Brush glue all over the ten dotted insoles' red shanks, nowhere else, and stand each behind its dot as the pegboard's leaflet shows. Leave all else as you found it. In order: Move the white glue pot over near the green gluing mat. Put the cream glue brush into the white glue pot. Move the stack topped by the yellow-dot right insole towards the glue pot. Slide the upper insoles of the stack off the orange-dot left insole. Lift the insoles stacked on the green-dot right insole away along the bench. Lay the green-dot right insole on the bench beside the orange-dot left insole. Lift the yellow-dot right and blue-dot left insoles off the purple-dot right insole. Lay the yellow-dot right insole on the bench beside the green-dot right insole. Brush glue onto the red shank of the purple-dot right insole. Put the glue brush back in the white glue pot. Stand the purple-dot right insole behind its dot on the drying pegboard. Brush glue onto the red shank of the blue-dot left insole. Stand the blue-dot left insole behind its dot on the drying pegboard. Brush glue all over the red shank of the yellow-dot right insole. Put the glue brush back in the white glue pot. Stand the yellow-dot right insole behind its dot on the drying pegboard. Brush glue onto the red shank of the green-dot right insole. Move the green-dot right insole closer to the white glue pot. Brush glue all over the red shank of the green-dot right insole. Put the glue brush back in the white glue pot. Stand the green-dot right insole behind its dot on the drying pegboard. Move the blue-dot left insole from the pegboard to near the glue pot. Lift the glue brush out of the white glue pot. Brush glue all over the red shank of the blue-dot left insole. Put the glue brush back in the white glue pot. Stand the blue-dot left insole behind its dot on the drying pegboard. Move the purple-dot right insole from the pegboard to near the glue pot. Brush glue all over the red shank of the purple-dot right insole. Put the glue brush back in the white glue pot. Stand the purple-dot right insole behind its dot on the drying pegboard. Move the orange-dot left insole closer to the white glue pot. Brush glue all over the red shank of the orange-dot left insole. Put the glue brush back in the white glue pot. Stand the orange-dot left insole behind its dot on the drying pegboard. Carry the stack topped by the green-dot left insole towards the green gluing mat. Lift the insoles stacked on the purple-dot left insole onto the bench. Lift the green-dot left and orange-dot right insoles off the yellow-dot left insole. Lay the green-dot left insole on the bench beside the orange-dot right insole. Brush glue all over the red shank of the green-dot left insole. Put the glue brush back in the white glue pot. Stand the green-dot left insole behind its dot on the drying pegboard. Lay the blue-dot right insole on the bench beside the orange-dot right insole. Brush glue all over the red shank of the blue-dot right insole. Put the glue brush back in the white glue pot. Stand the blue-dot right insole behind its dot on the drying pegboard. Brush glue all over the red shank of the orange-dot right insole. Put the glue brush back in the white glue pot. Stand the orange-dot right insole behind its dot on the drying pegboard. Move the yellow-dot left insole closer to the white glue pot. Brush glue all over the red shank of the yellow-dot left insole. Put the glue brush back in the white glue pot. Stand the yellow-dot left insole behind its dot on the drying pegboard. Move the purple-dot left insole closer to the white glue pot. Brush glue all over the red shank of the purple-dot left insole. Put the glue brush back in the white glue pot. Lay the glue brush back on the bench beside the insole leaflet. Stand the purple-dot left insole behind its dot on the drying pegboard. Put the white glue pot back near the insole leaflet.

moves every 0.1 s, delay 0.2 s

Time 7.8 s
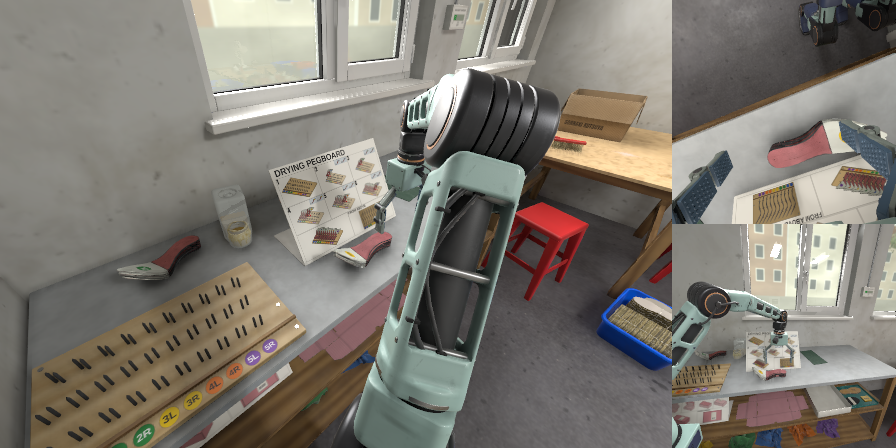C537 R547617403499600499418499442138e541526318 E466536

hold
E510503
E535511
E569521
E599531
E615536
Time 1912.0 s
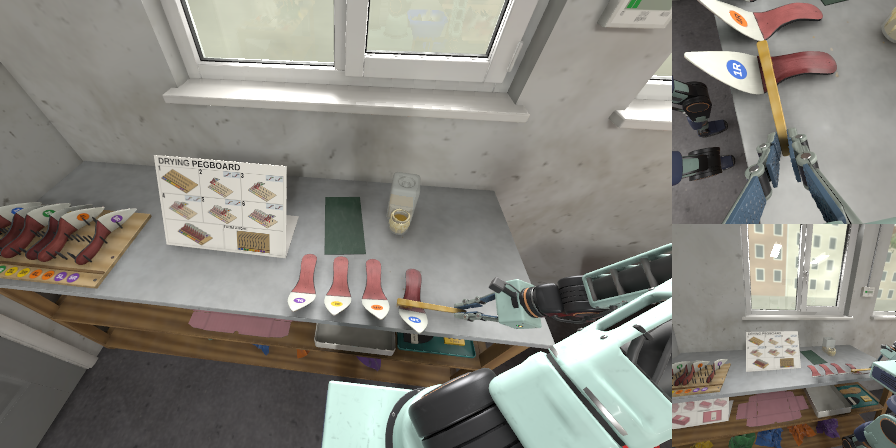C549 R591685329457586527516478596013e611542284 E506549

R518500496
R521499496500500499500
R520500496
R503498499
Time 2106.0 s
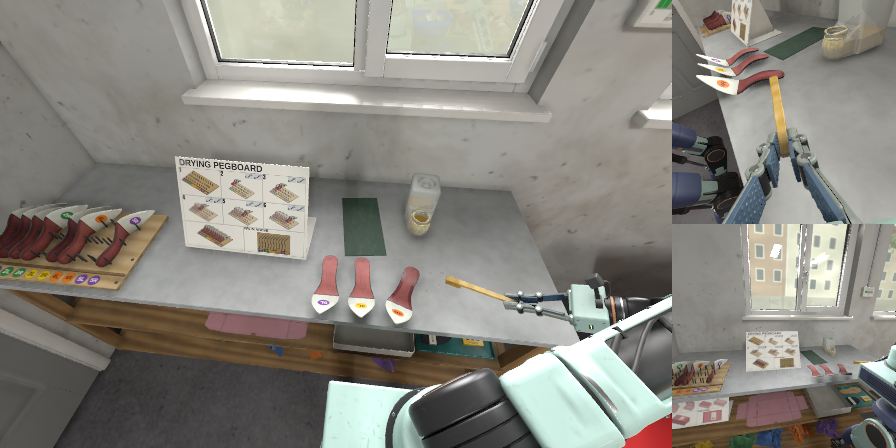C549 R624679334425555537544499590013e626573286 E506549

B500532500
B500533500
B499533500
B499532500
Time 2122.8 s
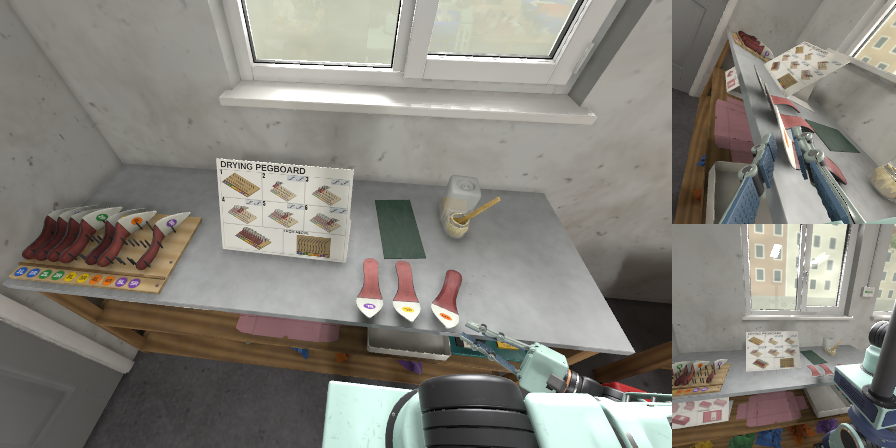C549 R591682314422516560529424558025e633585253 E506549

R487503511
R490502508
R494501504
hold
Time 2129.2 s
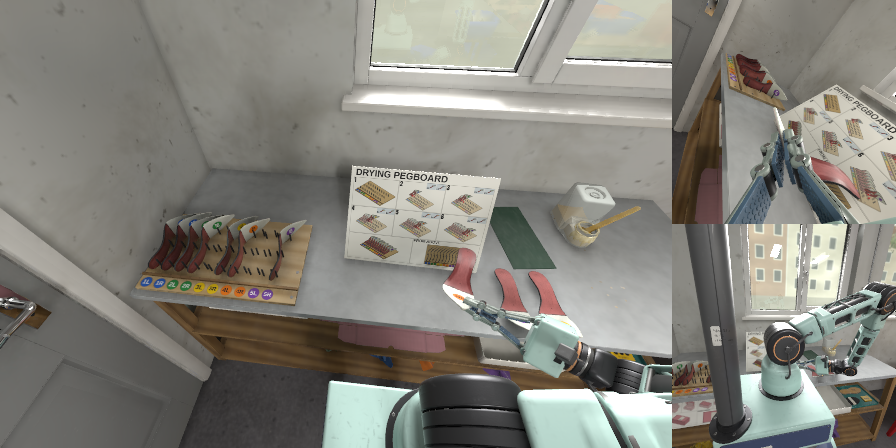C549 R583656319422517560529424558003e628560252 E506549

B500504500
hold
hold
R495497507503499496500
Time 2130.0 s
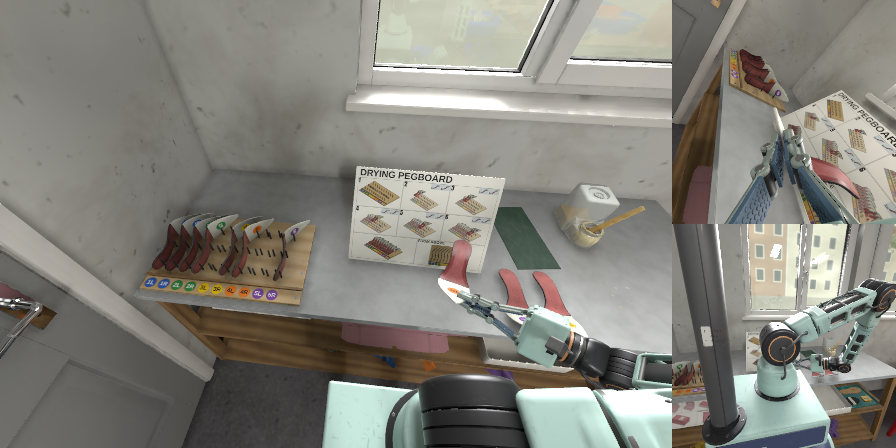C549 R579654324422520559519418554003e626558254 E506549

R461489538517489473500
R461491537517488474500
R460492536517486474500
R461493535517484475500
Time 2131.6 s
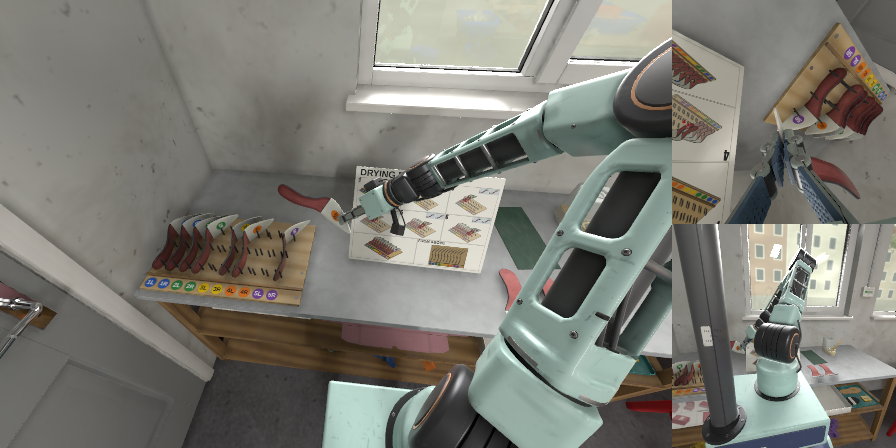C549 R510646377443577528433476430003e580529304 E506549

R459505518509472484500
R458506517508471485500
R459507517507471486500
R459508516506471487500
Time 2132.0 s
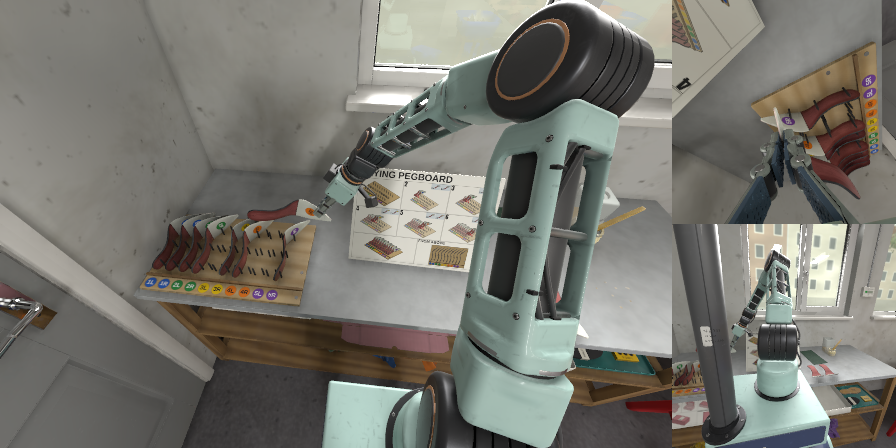C549 R490649387455588516472503404003e556529315 E506549

R459509514505470488500
R459510513504469489500
R458511512503469490500
R459513510502469492500
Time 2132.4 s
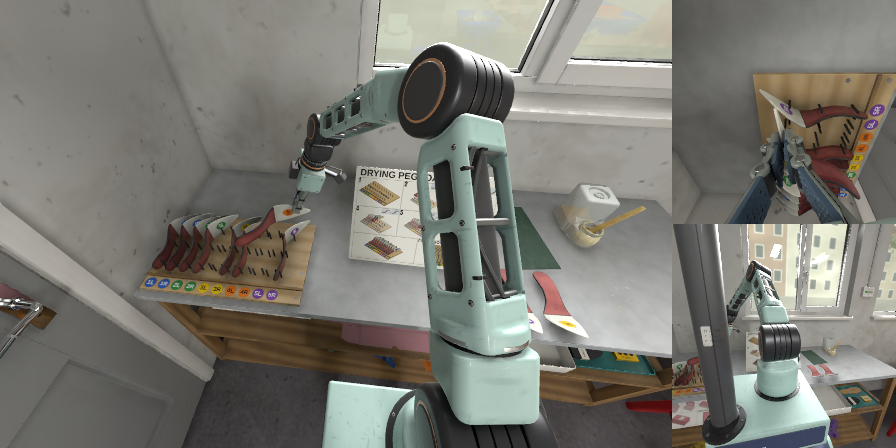C549 R472652393468595505520512403003e537539325 E506549

R461514508501471493500
R470512505501478495500
R480508502501485497500
R491503501501493499500
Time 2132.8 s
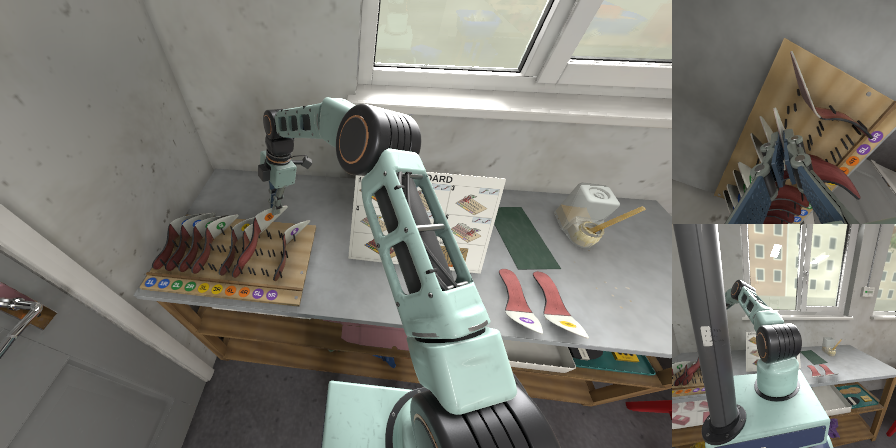C549 R455658397480598494563508422003e520558333 E506549

hold
hold
R501499501500500501500
hold
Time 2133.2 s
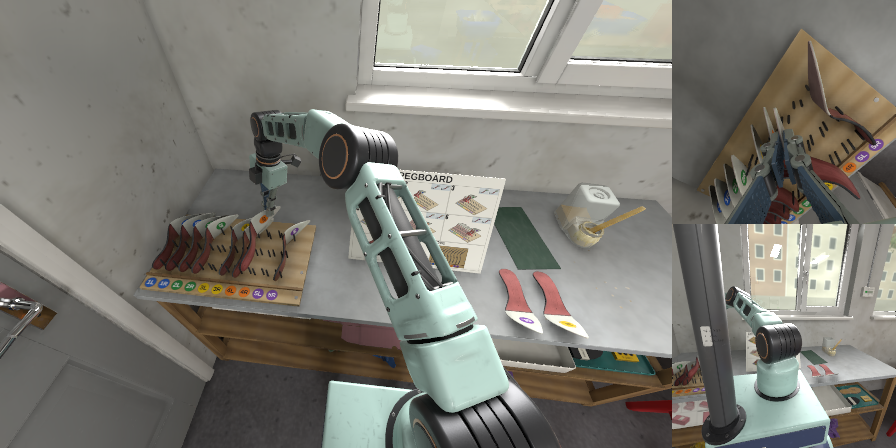C549 R451660397483598493570507429003e513566334 E506549

R500500500
hold
R500502502
R501504503499501500500
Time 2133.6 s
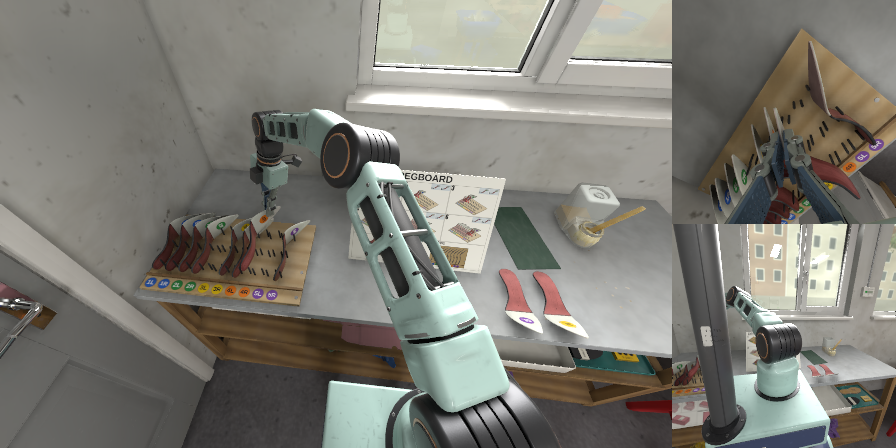C549 R451660397482598493570508429003e514565334 E506549

R502506503499502501500
R502506503499502501500
hold
R500502501
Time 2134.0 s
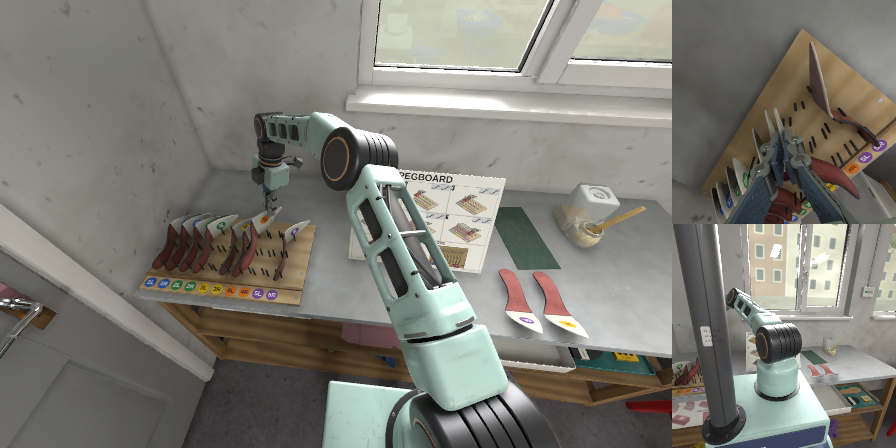C549 R452662398481598492569507428003e514567335 E506549

R500505500
R500510500
R500514500
R500516500
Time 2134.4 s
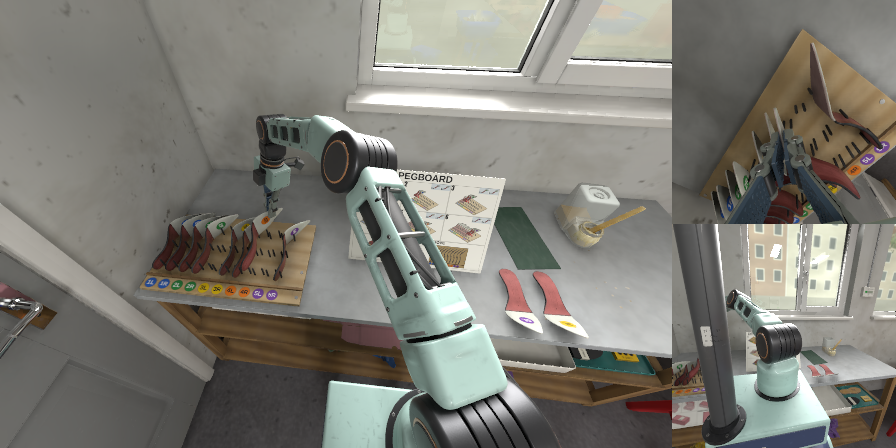C549 R452664399481598492568507427003e514569336 E506549

R500516500
R500515500
R500514500
R500511500
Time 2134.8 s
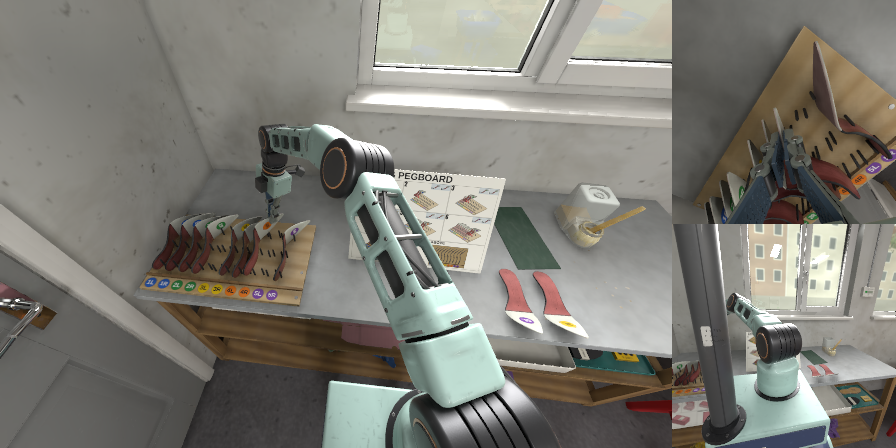C549 R452671399481598492568507427003e513573336 E506549

R500506500
hold
hold
hold
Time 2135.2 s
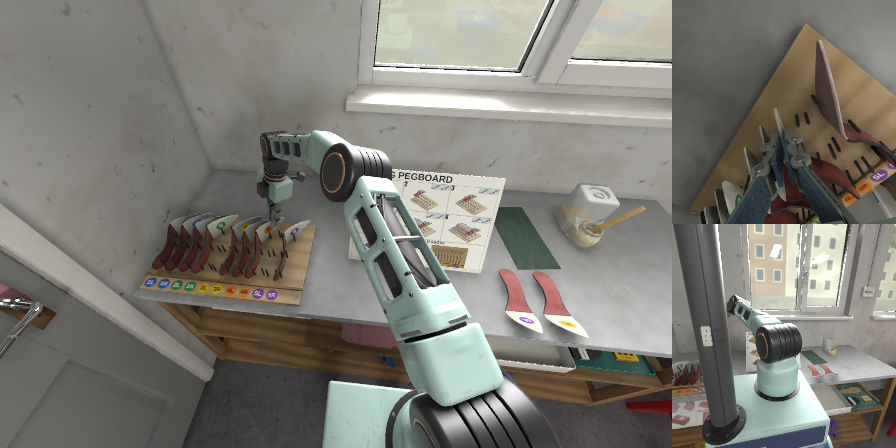C549 R452675399481598492568507427003e513575337 E506549

hold
R499501500
hold
hold
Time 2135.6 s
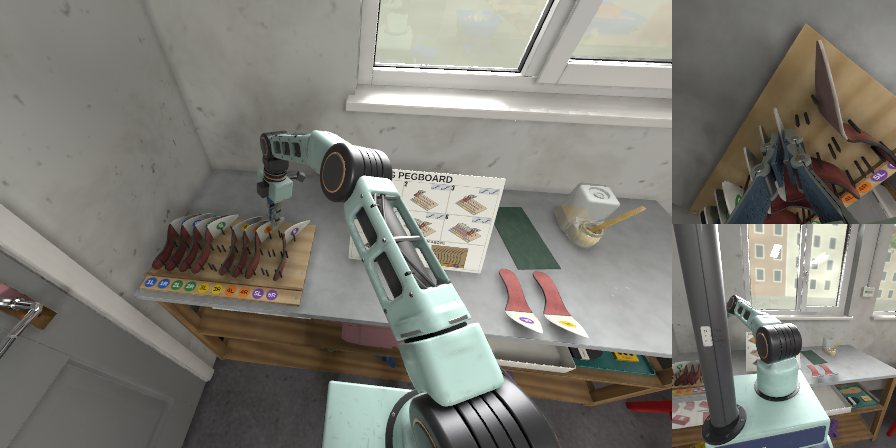C549 R452675399481598492568507427003e513575337 E506549

R499501500500500500510
R499501500500500500507
hold
hold
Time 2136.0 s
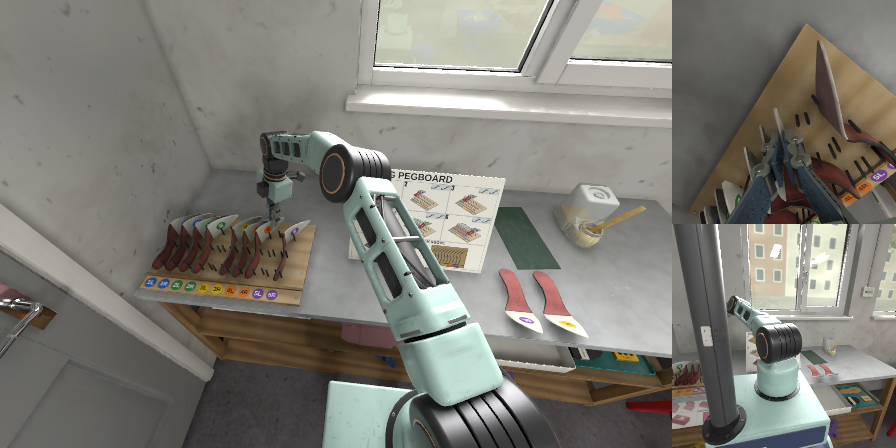C549 R451675399481598492569507428006e513576337 E506549

R500494500
R500485500
R505476497500504501500
R514470492500509502500
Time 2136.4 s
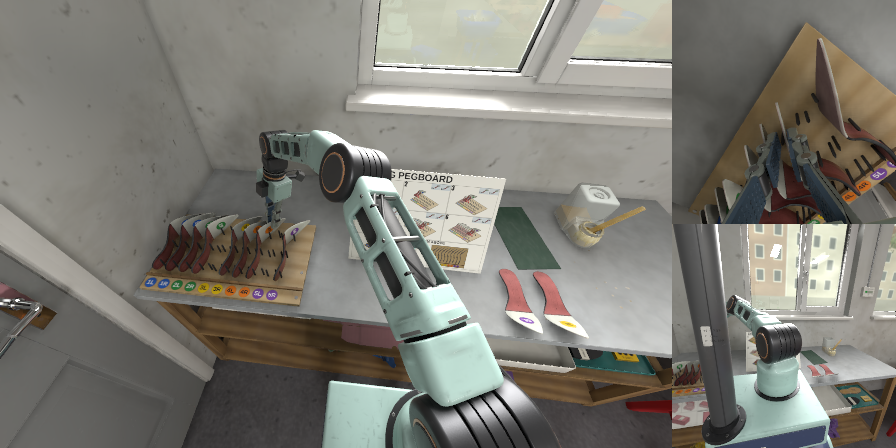C549 R451673398481598492569507428013e513575337 E506549

R525472486500516503515
R535481479498524505500
R542490474497529507500
R546493472496531508500e540453476
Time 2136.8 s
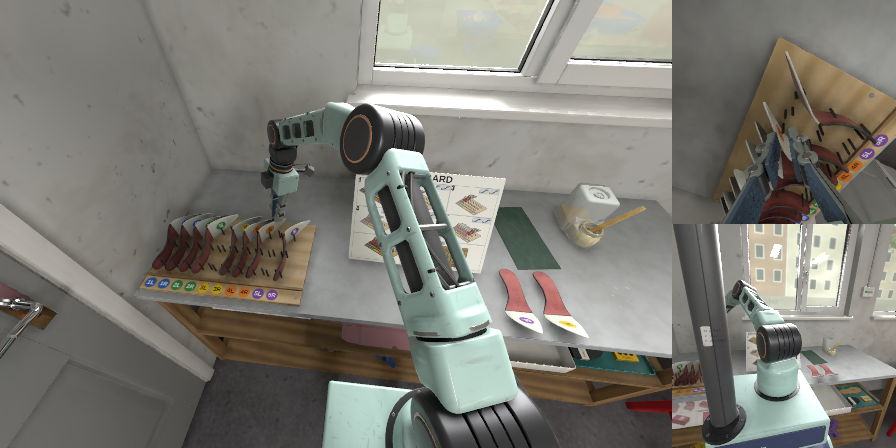C549 R459662394477597496553510416019e521559334 E506549

R547493471495531509500e539460475
R547494471494531510500
R548496470493531510500
R548496470491530511500
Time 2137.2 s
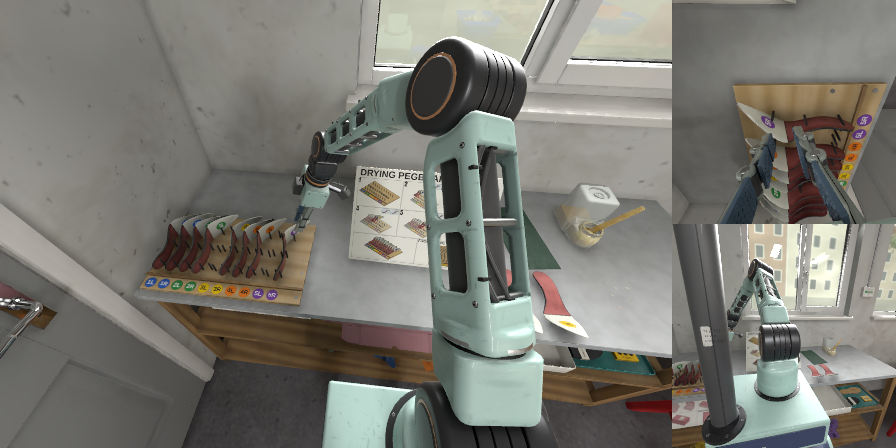C549 R480658383464593506507509401028e539537324 E506549

R547496471491529512500
R547497472491528512500
R547498471489528513500
R548498471489528515500
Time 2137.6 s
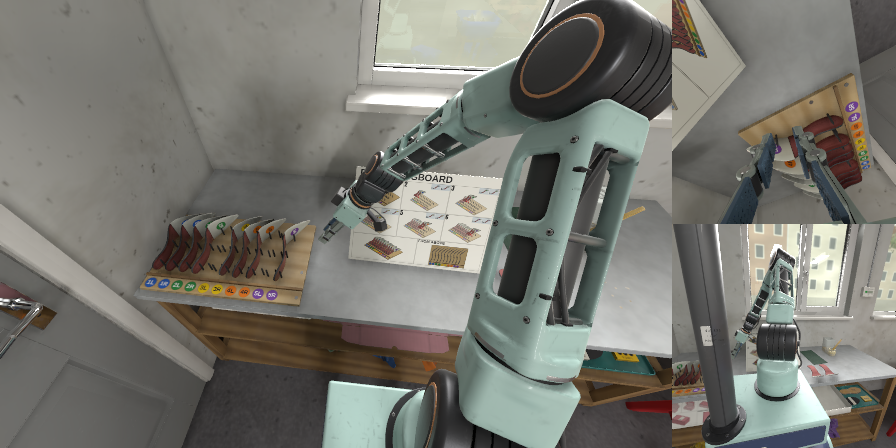C549 R501656370454587515461495408028e561528313 E506549

R548499471488528515500
R548500471487527516500
R547500472487525516500
R548501472487525517500e536509459
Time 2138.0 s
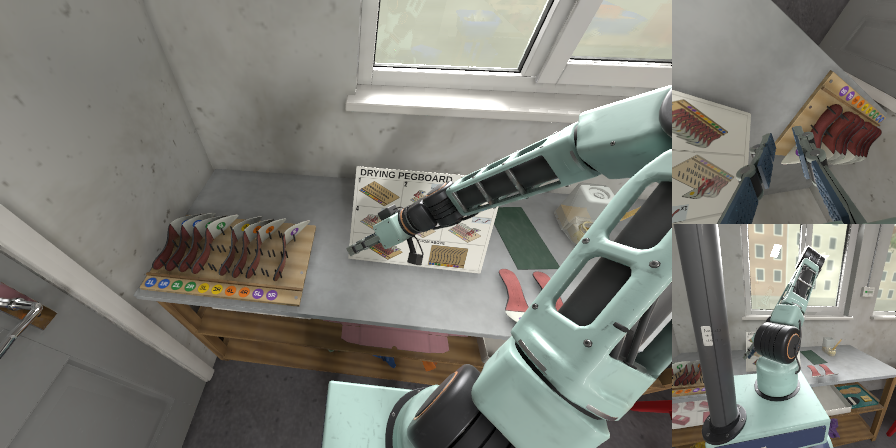C549 R522655358444580523430469436028e586528299 E506549

R548502471486525518500
R547502471485524518500
R548502472485522518500
R548503471484522519500
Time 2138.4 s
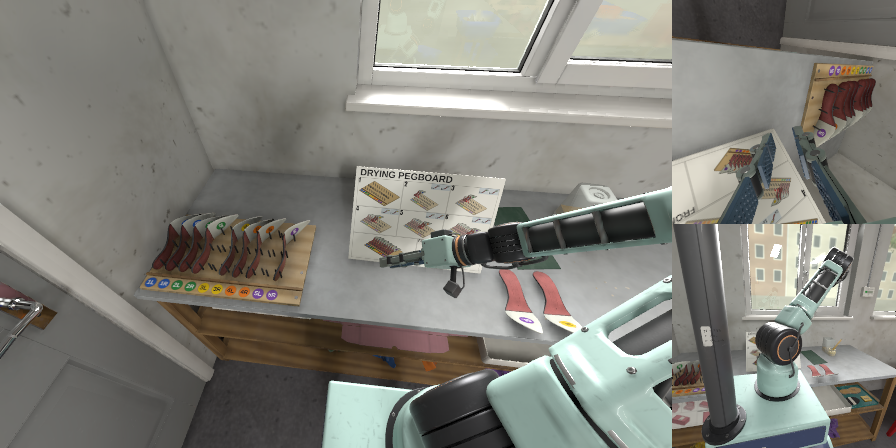C549 R543655346435569531424440475028e603532281 E506549

R548504470483521520500
R548505471483520520500
R547505472482519520500
R548506471481518522500
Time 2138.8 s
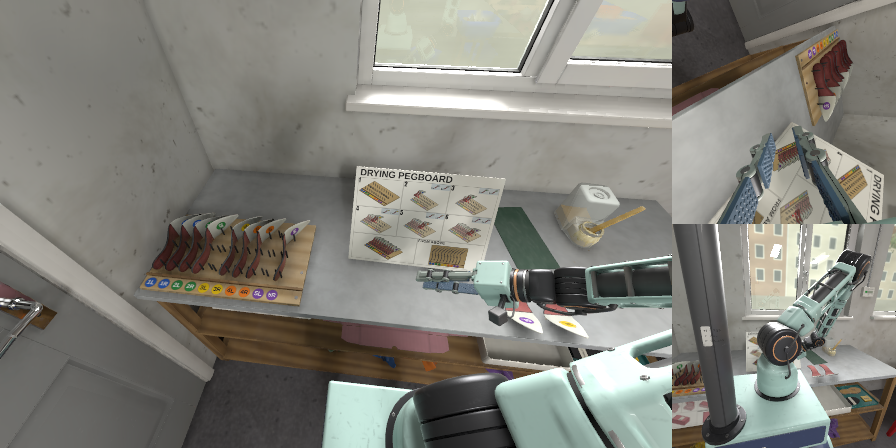C549 R564656334428557539444419515028e611536268 E506549

R548507471482516522500
R546508472482515522500
R540508475483513520500
R530507481487509515500
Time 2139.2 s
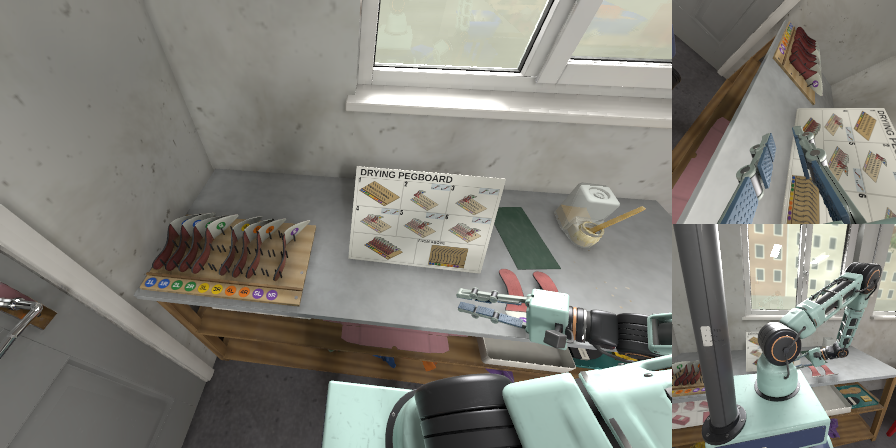C549 R586658322423544545481415549028e618544263 E506549

R518505490492505509500
R508503496
R502501499499500500500
hold
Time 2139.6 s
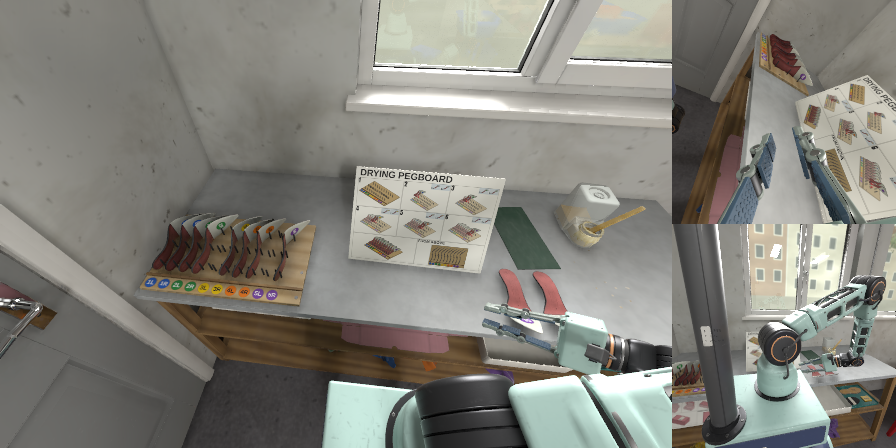C549 R597661315421537548504423564028e624554262 E506549

hold
hold
B500497500
B500493500
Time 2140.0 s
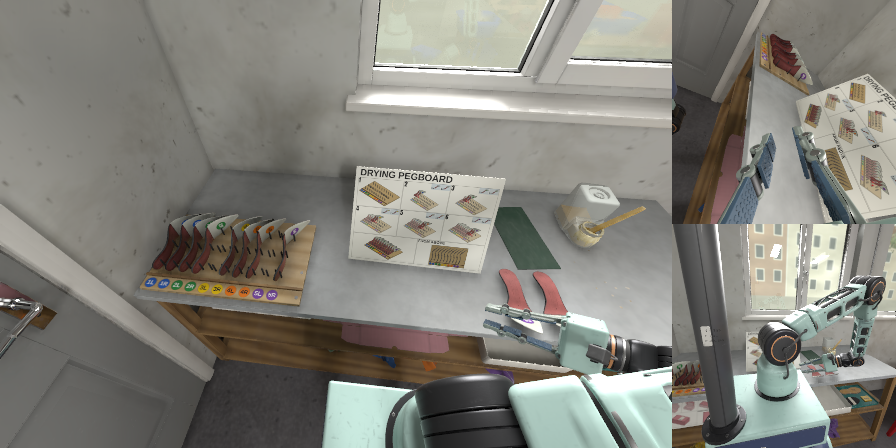C549 R597661315421537548504424565028e624554262 E506549

B500489500
B500485500
B501482500
B501478500
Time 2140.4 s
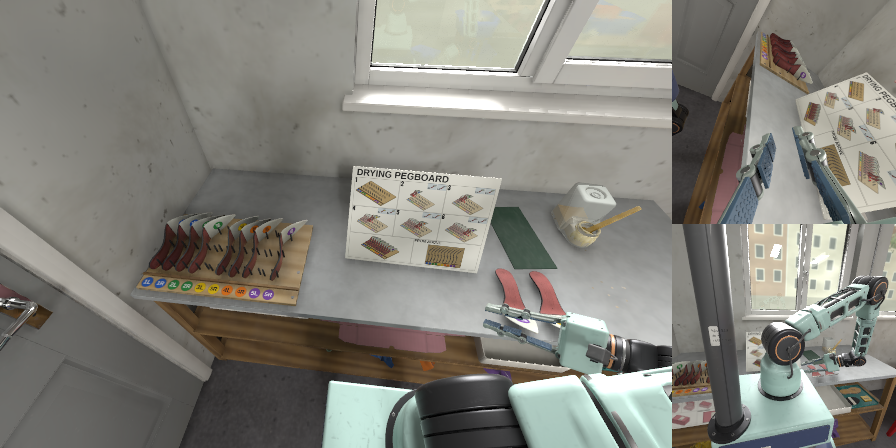C549 R597661315421537548503424564028e623554262 E506549

B501475500
B500472500
B500470500
B501467500
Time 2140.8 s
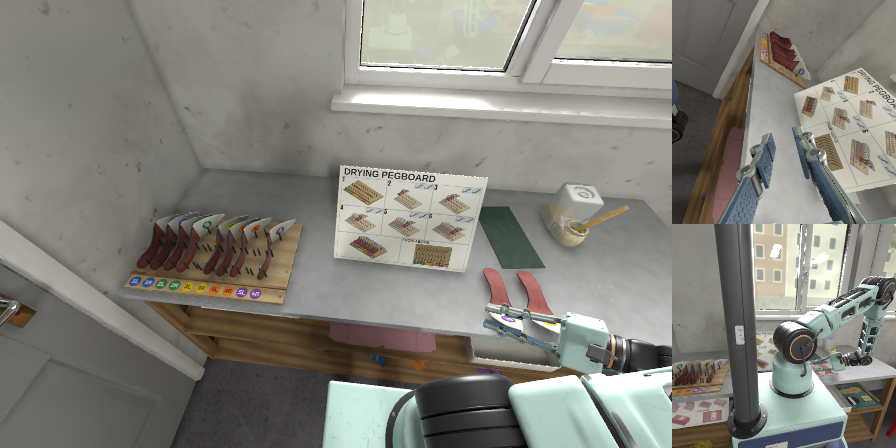C549 R598661315421537548503424564028e624554262 E506549

B501465500
B501464500
B501463500
B501463500
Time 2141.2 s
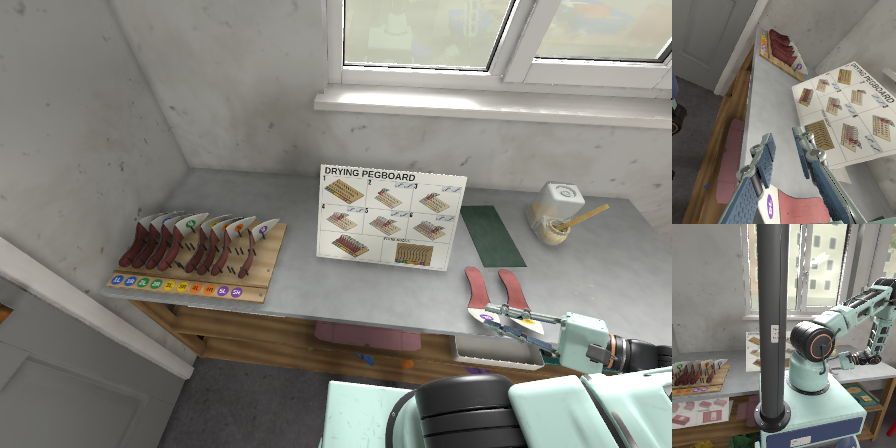C549 R597661315421537548503424565028e621554262 E506549

B501463500
B501462499
B501463499
B501464500
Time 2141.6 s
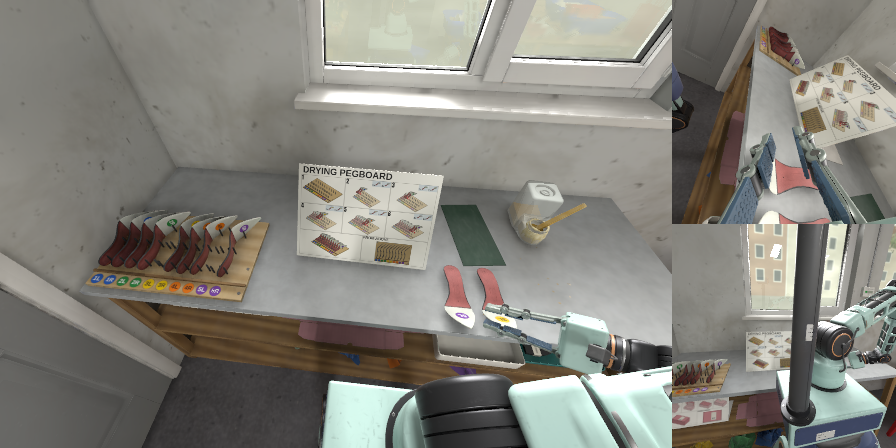C549 R597661315421537548503424564028e622554262 E506549

B501466500
B500468500
B500471500
B501473500
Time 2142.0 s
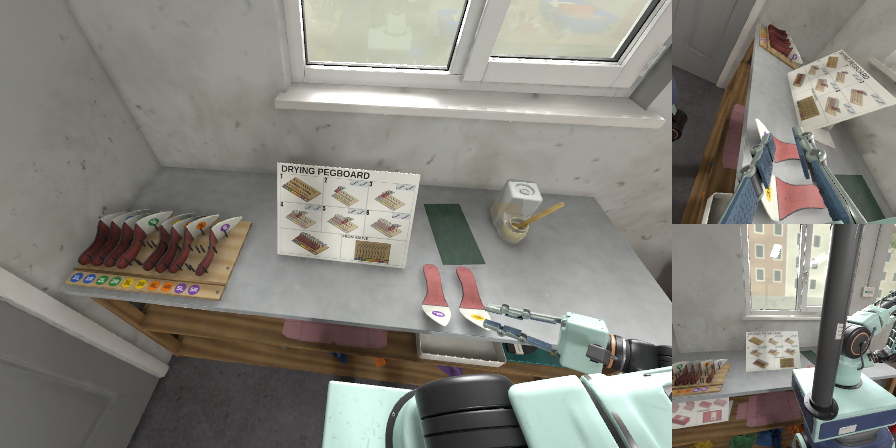C549 R597661315420537548503424564028e622554262 E506549

B501475500
B500479500
B500483500
R499500500 B501486500
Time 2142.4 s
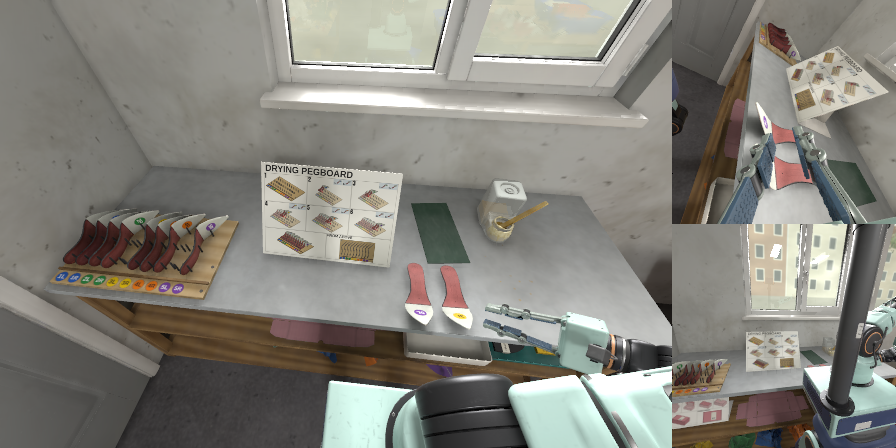C549 R597661315420537548503424565028e622554262 E506549

B501490500
B500494500
hold
hold
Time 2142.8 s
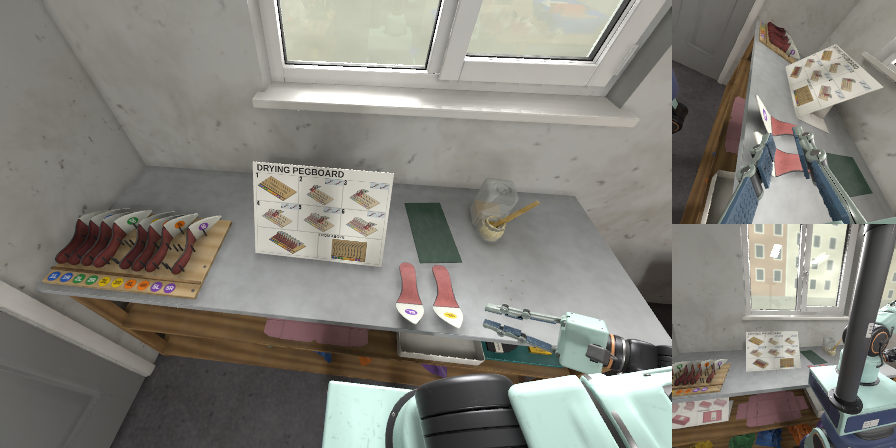C549 R597661315420537548503424565028e623554262 E506549

hold
hold
R500501500
R500506500
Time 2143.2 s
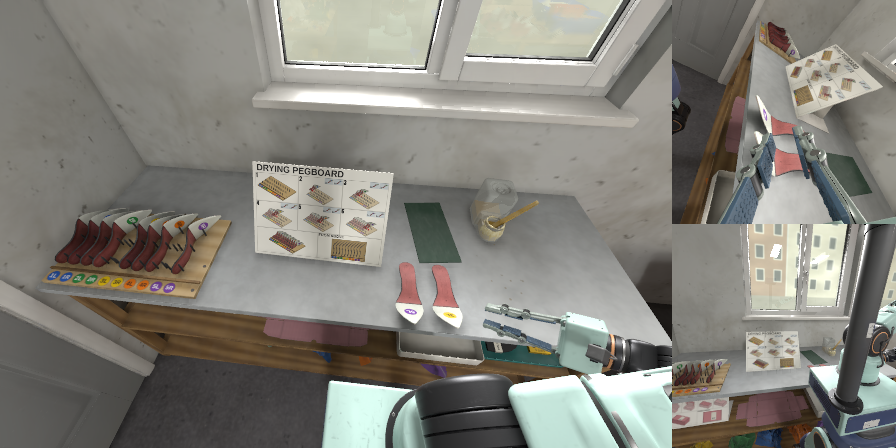C549 R597661315421537548503424564028e624554262 E506549

R500514501
R501525502
R501532502
R501528501
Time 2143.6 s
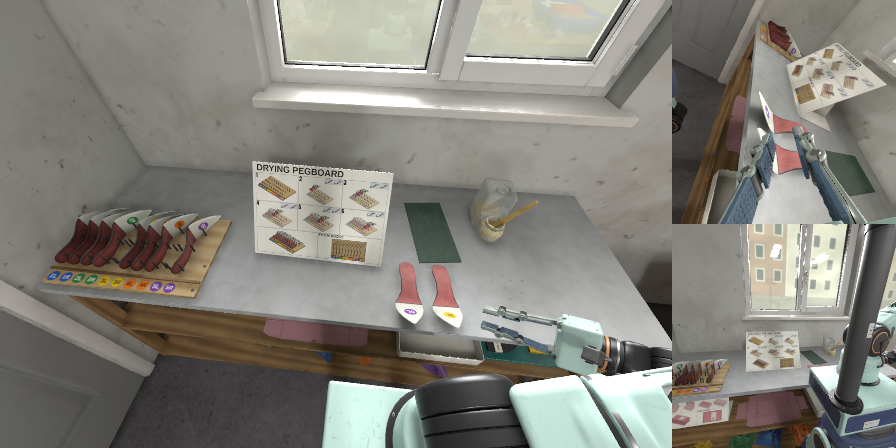C549 R597665315420537548503424564028e625556262 E506549

R500518500
R500509500
hold
hold
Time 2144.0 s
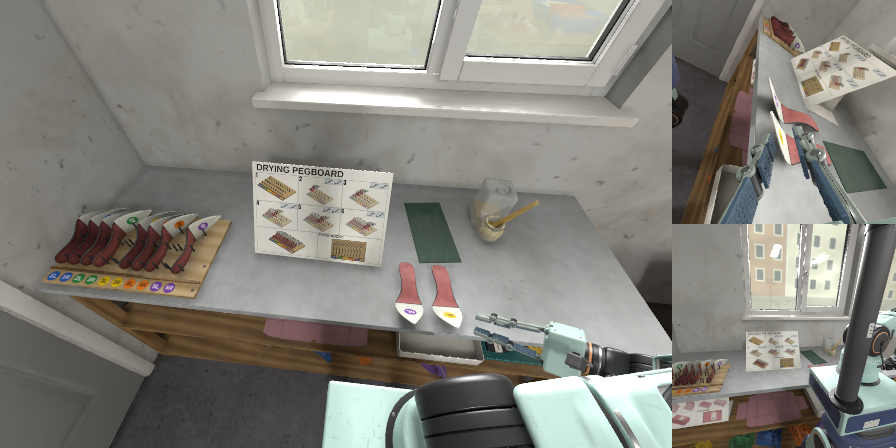C549 R597675316420536548504424564028e629567263 E506549

hold
R495506502500500500497
R490513504
R485515507500501500500
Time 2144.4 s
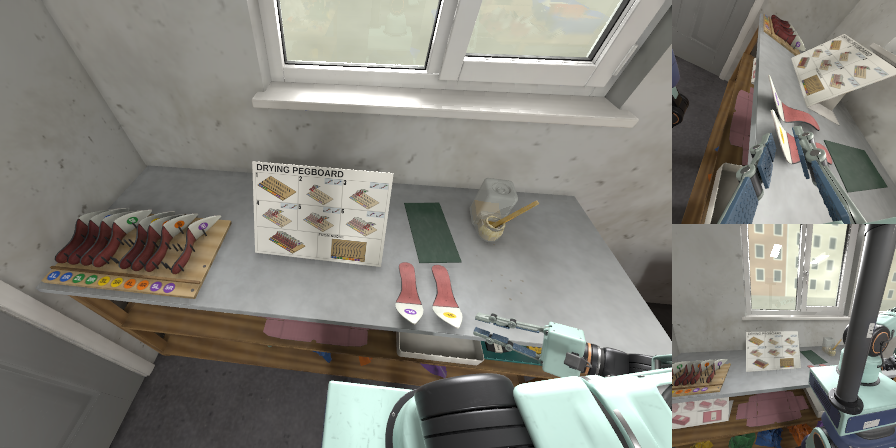C549 R598676316421537548503424564028e629567264 E506549

R482514510
R482511510
R486507509
R492503505
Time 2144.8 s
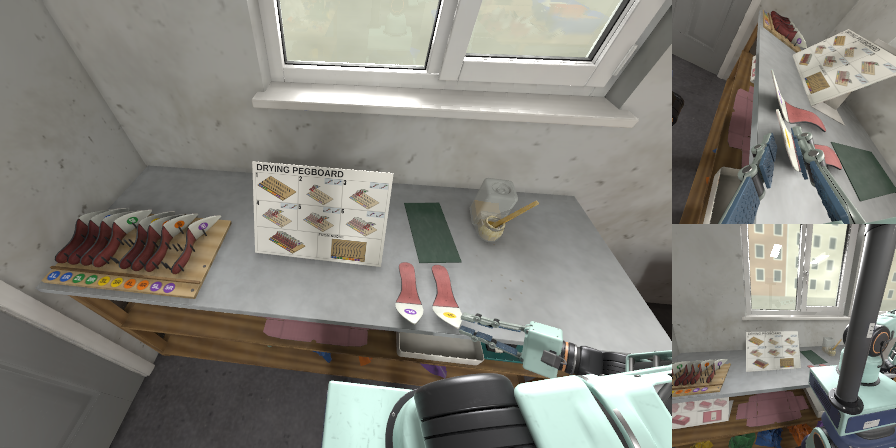C549 R590682319421537549504424564025e630571265 E506549

hold
hold
R501500500500500500475
hold
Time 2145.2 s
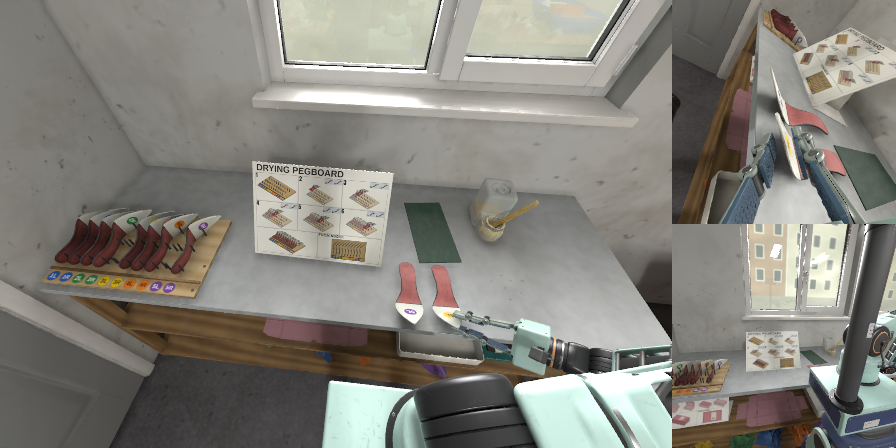C549 R587684321421537549504424564025e630573266 E506549

hold
hold
hold
hold
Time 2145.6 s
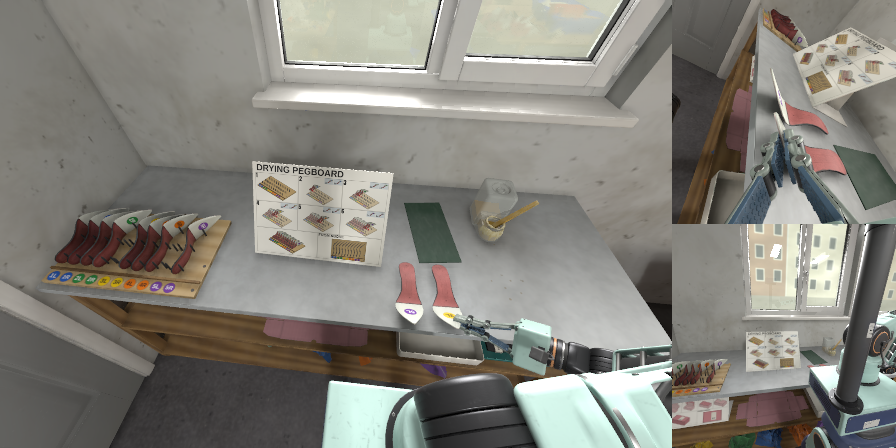C549 R588684321421537549504424564004e630573266 E506549

hold
hold
R500492500
R503485500
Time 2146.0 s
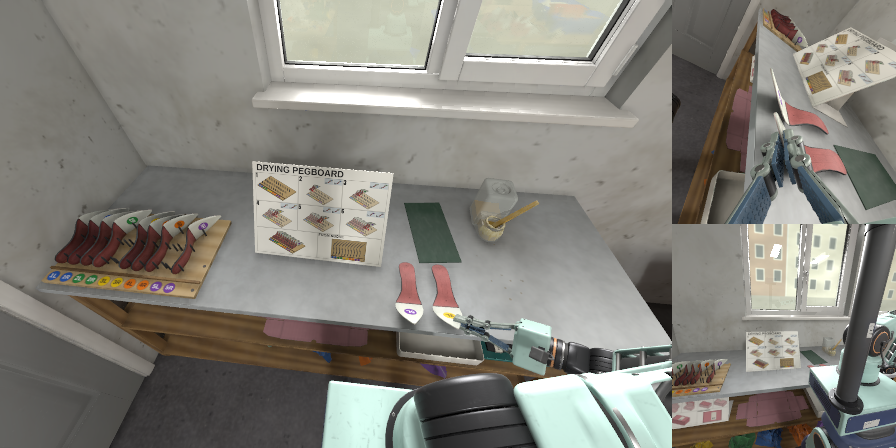C549 R588684321421537549504424565003e630573266 E506549

R518485497
R535489494
R549494493
R554498492
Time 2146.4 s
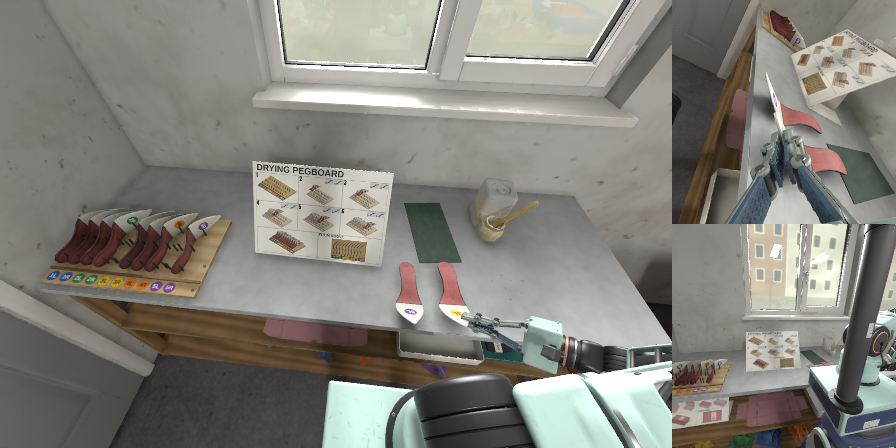C549 R593678320421538549504424565003e629569266 E506549

R557500492500499500500
R559500492
R557500493
R554501492
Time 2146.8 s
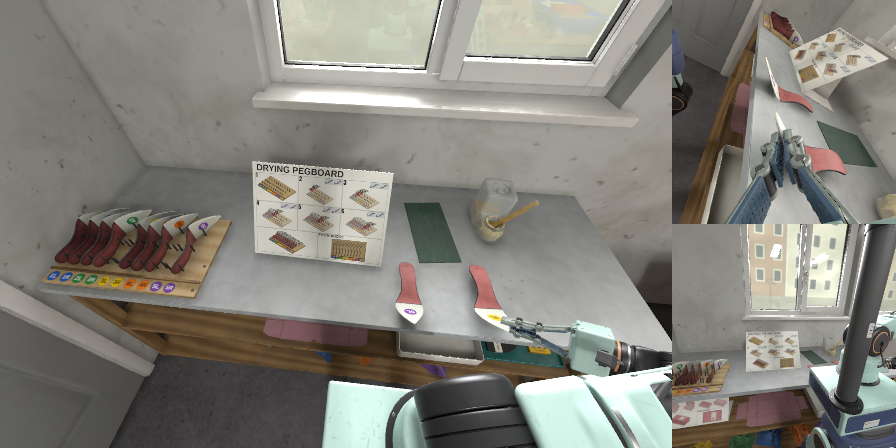C549 R618677317420537547503424565003e631574265 E506549

R543502494
R529504496
R516509498500500500500
R505513500
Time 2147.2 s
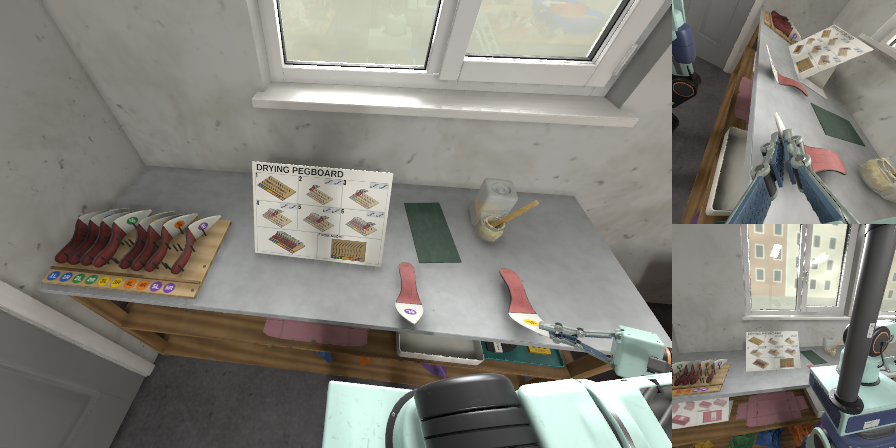C549 R639678314420537547503424565003e633589265 E506549

R500513501
R499510501
R500506500
hold
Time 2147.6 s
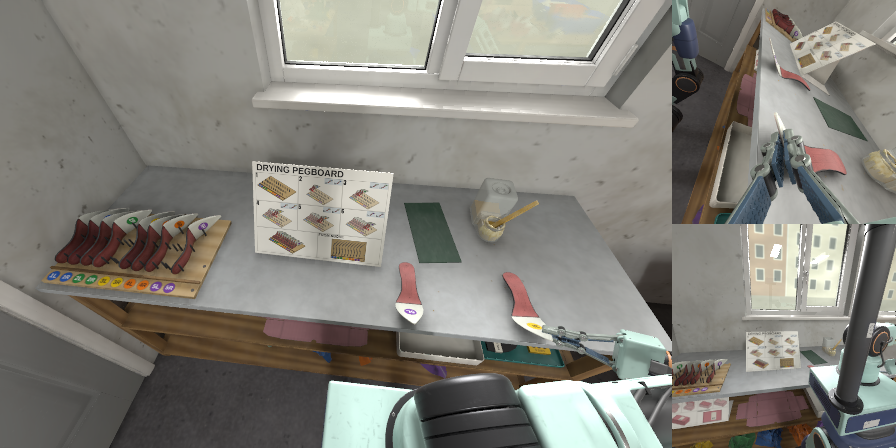C549 R641682314420537547503424565003e633598265 E506549

R500500500
hold
hold
R500500500500500500518
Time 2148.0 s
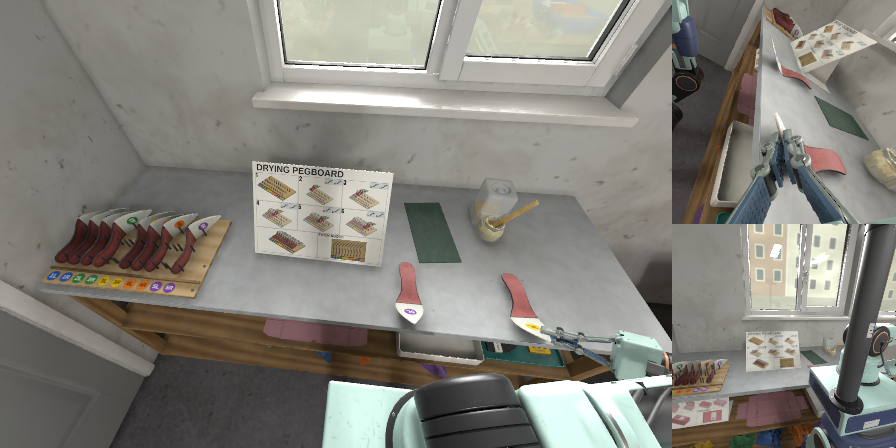C549 R641683314420537547503424565003e633600265 E506549

hold
hold
hold
hold
